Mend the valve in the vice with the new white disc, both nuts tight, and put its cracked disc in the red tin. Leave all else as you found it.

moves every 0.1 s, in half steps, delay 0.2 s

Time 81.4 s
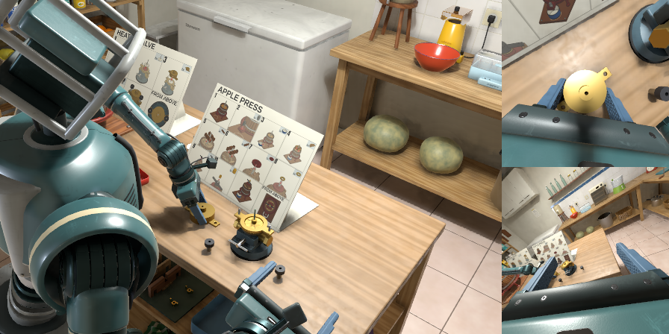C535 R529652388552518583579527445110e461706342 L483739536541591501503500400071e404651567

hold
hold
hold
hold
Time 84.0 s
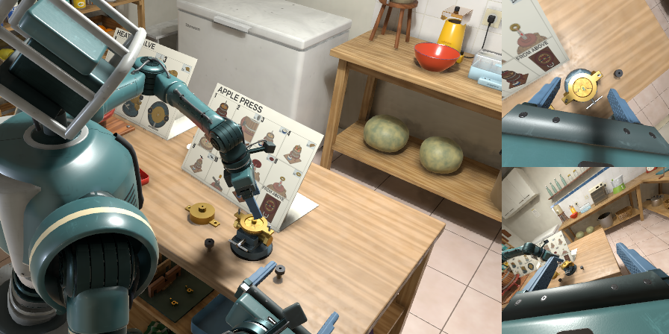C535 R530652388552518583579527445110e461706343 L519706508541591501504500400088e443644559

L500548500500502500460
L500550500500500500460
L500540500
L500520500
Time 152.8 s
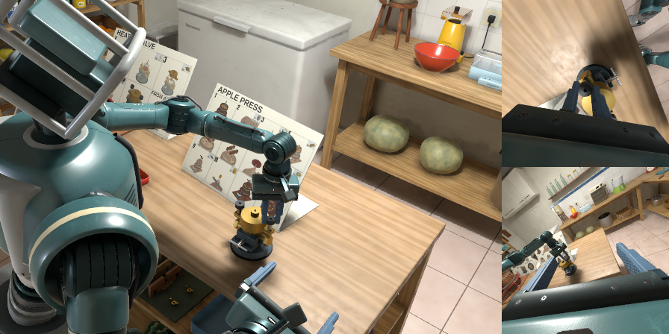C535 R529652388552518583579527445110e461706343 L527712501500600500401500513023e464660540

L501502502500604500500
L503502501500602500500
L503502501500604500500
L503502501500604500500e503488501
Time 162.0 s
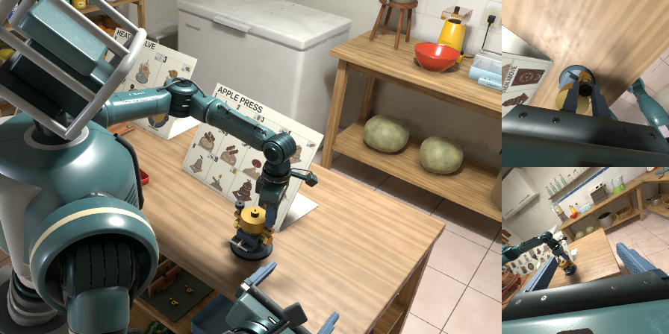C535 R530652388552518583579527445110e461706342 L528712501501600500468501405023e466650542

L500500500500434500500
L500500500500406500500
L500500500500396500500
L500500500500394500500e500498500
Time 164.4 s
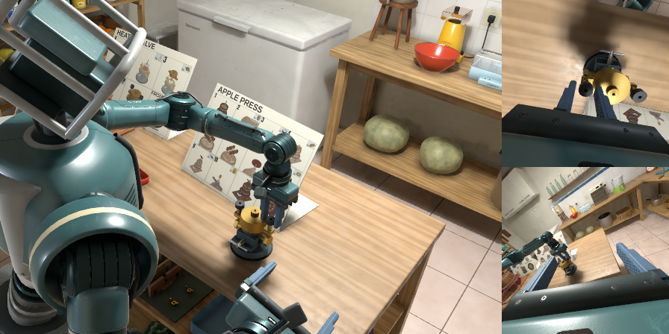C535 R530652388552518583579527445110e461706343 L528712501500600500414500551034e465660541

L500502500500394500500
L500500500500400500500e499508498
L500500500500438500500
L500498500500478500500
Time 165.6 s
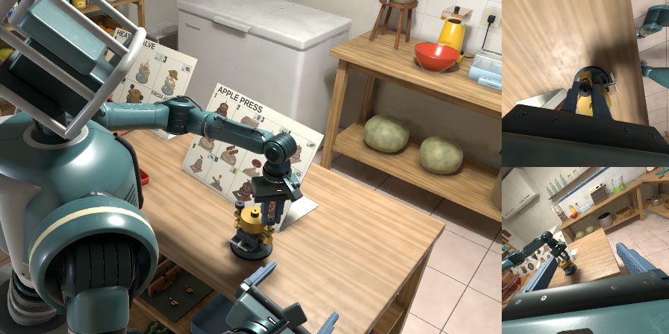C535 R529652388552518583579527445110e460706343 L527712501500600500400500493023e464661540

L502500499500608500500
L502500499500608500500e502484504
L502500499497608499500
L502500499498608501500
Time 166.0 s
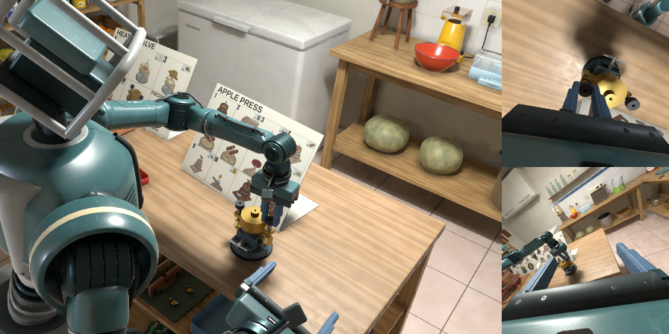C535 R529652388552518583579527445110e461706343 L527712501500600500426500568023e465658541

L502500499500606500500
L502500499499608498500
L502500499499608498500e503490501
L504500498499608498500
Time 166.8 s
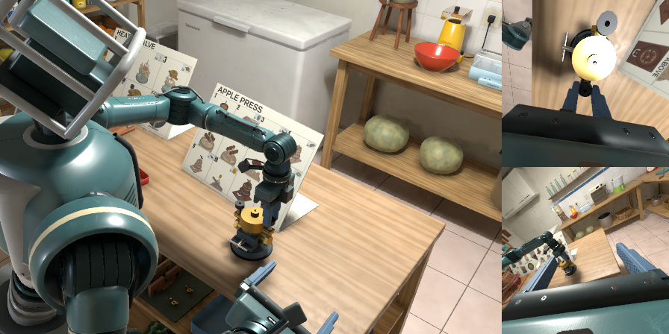C535 R529652388552518583579527445110e461706343 L527713501499600500573500568023e465654541

L501502497497608499500
L501502497498608501500
L501502497498608501500
L501502497498608501500e504492498
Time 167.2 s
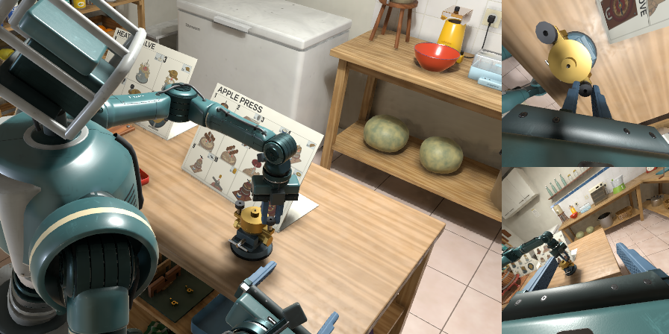C535 R529652388552518583579527445110e461706343 L527713501500600500600500493023e465653542

L501502497498606501500
L501502497500608500500
L499502498500608500500e504494498
L499502498498606501500
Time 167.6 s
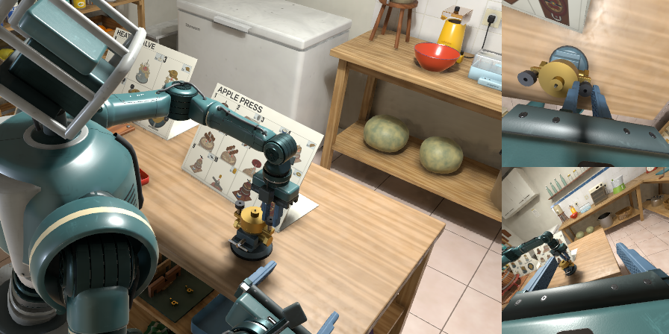C535 R529652388552518583579527445110e461706343 L528713501500600501562500422023e466652542

L499502498498608501500
L499502498500600500500
L499502498500562500500
L500502500500522500500e504494498
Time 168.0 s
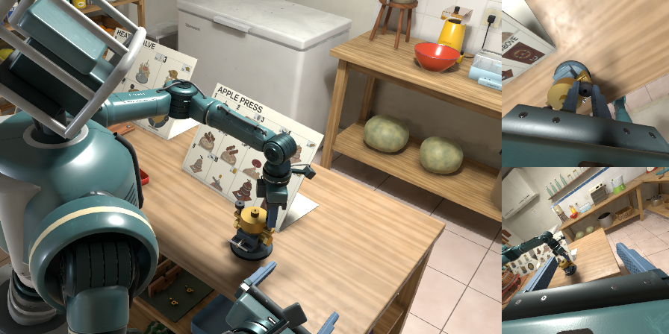C535 R530652388552518583579527445110e460706343 L528713501500600500485500401023e466651542

hold
hold
L500500500500484500511
L499500498500464500500
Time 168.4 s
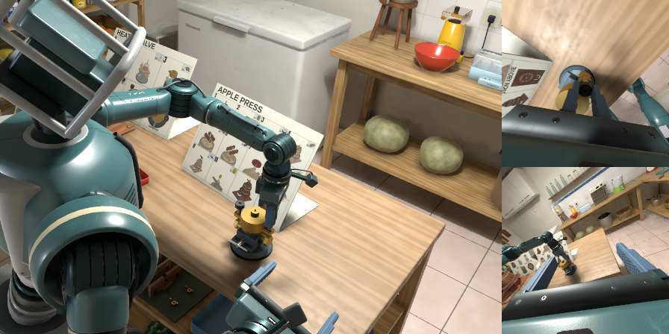C535 R529652388552518583579527445110e460706343 L528713501500600500467500406023e466650542

L500500500500432500500
L500500500500406500500
L500500500500396500500e500502500
L500500500500392500500
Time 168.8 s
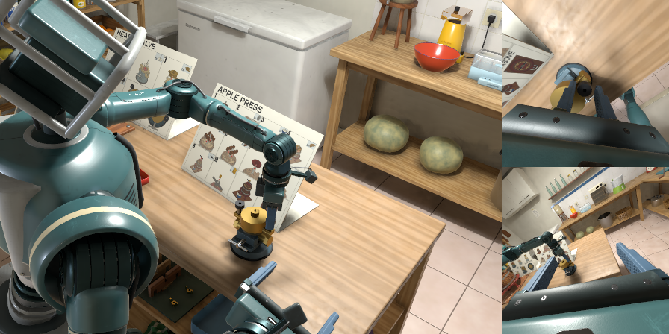C535 R530652388552518583579527445110e460706343 L528713501500600500505500400034e466651542

L500500500500392500500
L498500501501392502500
L501500502500394500500e500502500
L500500500500394500500
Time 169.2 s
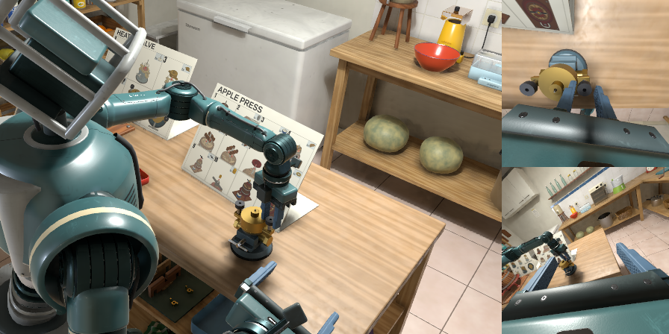C535 R530652388552518583579527445110e461706343 L527713501500600500577500436034e466653542

L500500500500392500500
L500500500500392500500
L500500500500392500500e500502500
L500500500501394502500
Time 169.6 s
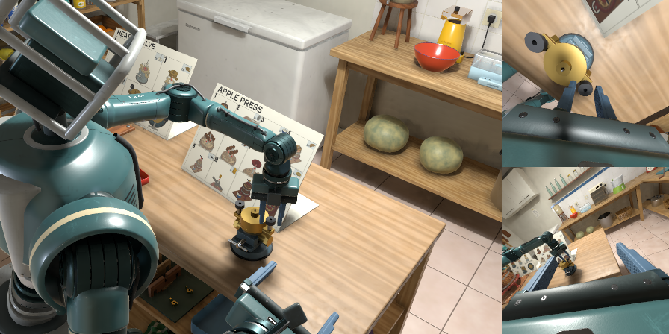C535 R530652388552518583579527445110e461706342 L527713501500600500599500513034e465654542

L500500500501394502500
L500502500500394500500
L500500500500394500500
L500500500500392500500e498502501
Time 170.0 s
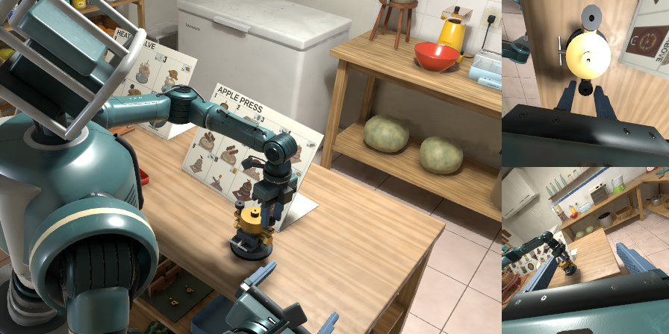C535 R530652388552518583579527445110e461706342 L527713501499600500558500581034e465656541

L500500500500392500500
L500500500500394500500
L500500500500392500500
L500500500500394500500
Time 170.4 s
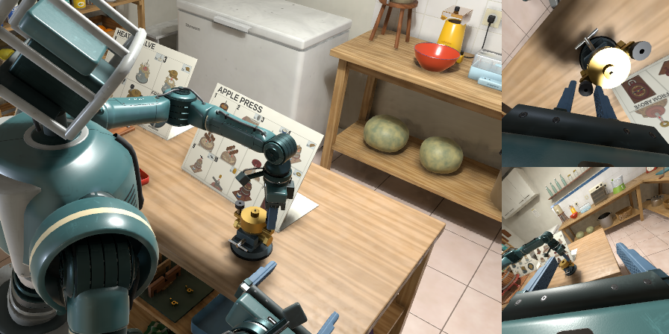C535 R530652388552518583579527445110e461706342 L527713501500600499479501598034e465657541

L499500498500394500500e499506498
L500500500501394502500
L500500500500392500500
L500502500500392500500
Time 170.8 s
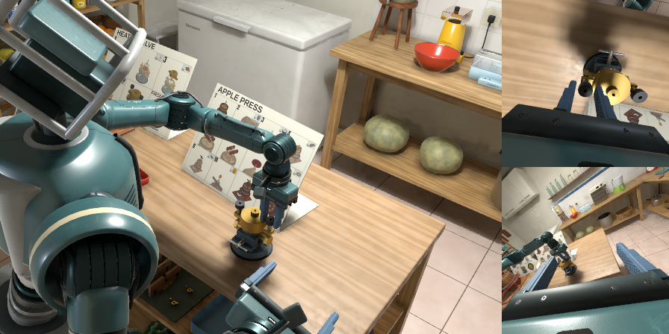C535 R530652388552518583579527445110e460706343 L527713501500600500415500552034e465659541

L500500500500394500500e501508497
L500500500500400500500
L500500500500438500500
hold
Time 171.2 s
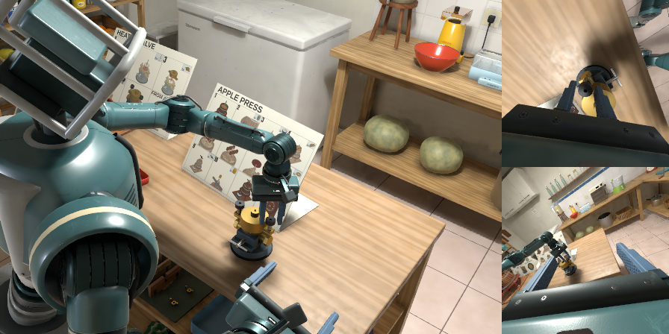C535 R530652388552518583579527445110e461706343 L528713501500600500404500473034e464662540

hold
L500500500501500502500
hold
hold
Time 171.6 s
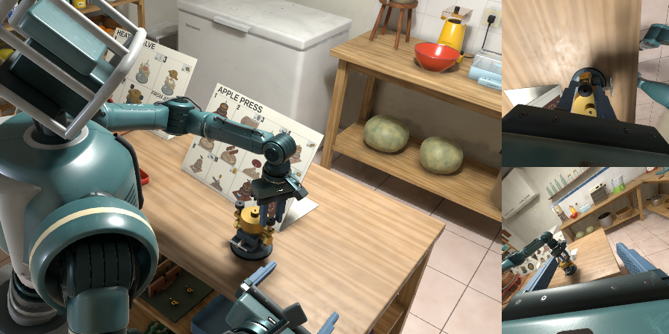C535 R530652388552518583579527445110e461706343 L528713501500600500410500456034e464662540

L500500500499516498466
L500500500499536498500
L500500500500566500500
L500500500500592500500
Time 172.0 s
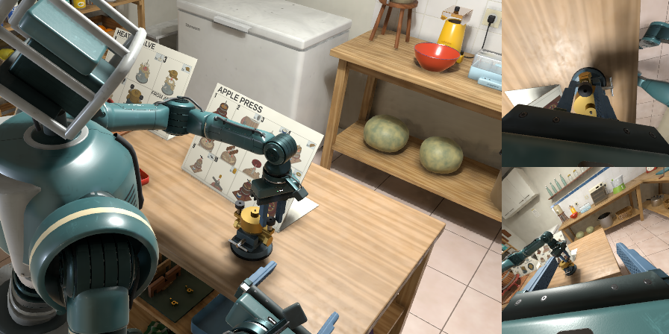C535 R530652388552518583579527445110e461706343 L528713501500600500407500464026e464662540

L500500500500604500500e502484504
L500500500500608500500
L500500500500606500500
L502500499500608500500
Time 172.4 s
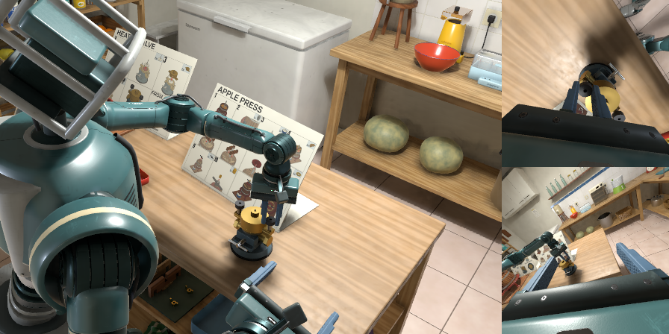C535 R529652388552518583579527445110e460706343 L527713501500600500405500533023e464660541

L502500499500608500500e500484504
L502500499500608500500
L502500499500606500500
L502500499498606501500
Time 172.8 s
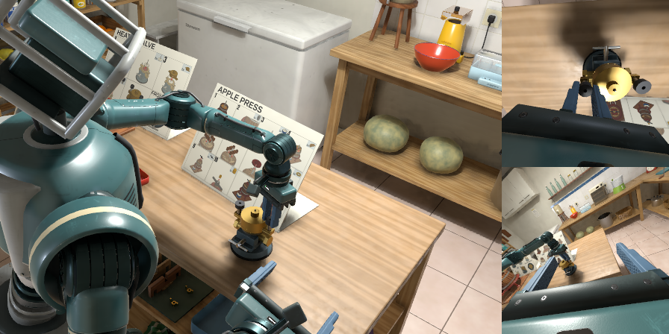C535 R529652388552518583579527445110e461706343 L527713501500600500460500592023e465657541

L502500499498608501500
L502500499499608498500e503490501
L503500496499608498500
L503500496497608499500
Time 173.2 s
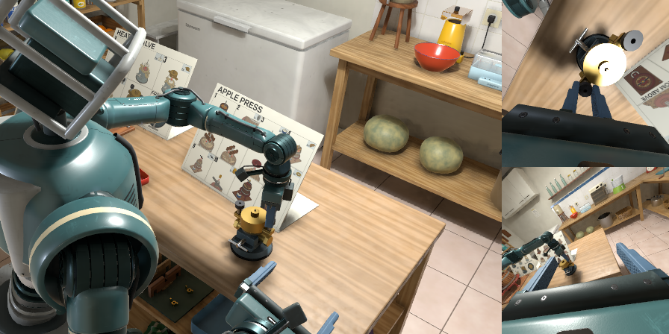C535 R529652388552518583579527445110e461706343 L527713501499600500540500592023e465655541

L503500496498606501500e502492499
L501500497498608501500
L501500497498608501500
L501500497498606501500e501488502
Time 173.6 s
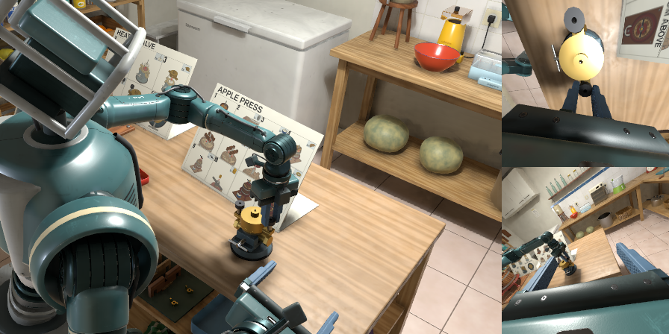C535 R529652388552518583579527445110e460706343 L527713501500600501594500533023e465654541

L501500497498608501500
L500500496498608501500
L500500496498608501500
L501500497498608501500
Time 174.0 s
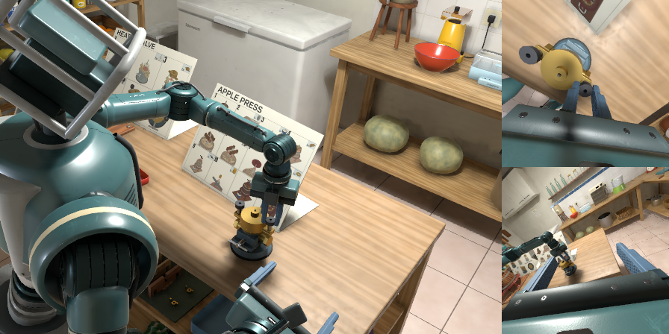C535 R530652388552518583579527445110e461706343 L527713501500600501588500453023e466652542

L499500498498610501500e504494498
L499500498500610500500
L499500498500606500500
L499500498500600500500
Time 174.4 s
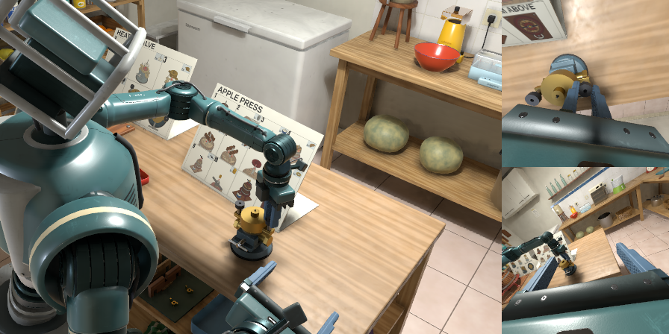C535 R530652388552518583579527445110e460706343 L528713501500600500525500403023e466651542

L499500498500562500500e504494498
hold
hold
L499500498501500502500
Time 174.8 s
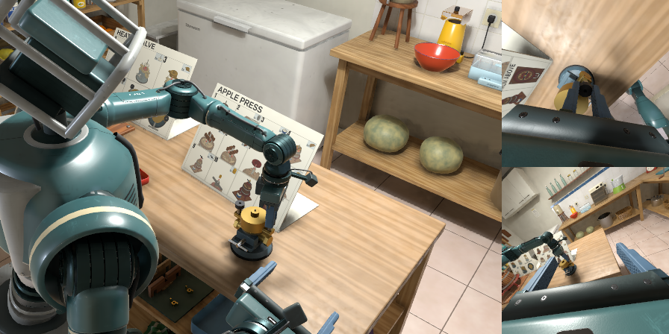C535 R530652388552518583579527445110e460706343 L528713501501600500468500405023e466650542

hold
hold
L500500500500486500511
L500500500500464500500
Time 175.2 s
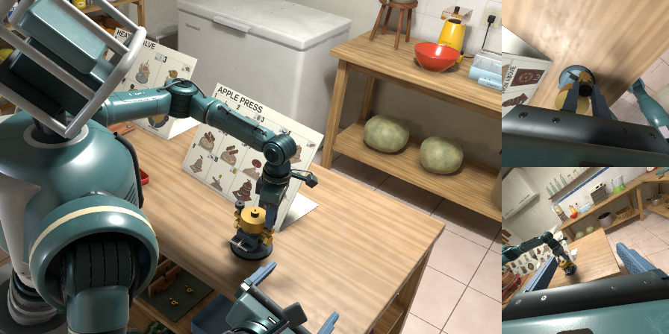C535 R530652388552518583579527445110e460706343 L528713501500600500468500405023e466650542

L500500500500432500500
L500500500500406500500e500502500
L498500501500394500500
L498500501500392500500
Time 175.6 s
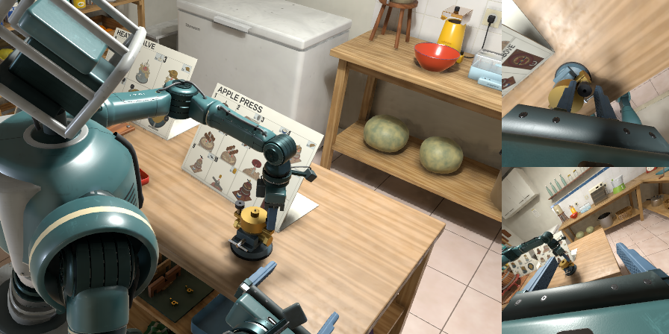C535 R530652388552518583579527445110e460706343 L528713501500600500516500401034e466651542

L500500500500390500500
L500500500501392502500e503502496
L500500500500392500500
L500500500500394500500
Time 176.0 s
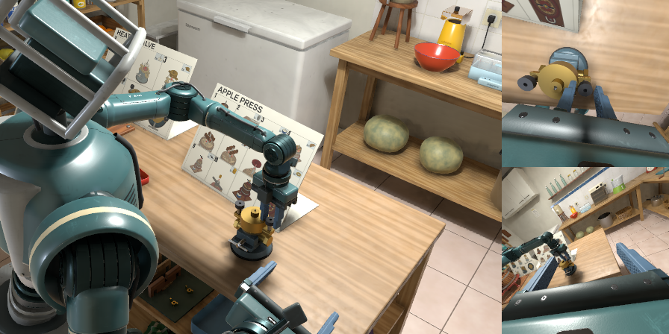C535 R530652388552518583579527445110e460706343 L527713501500600500584500445034e466652541

L500500500500392500500e500504500
L500500500500392500500
L500500500500392500500
L500500500501392502500
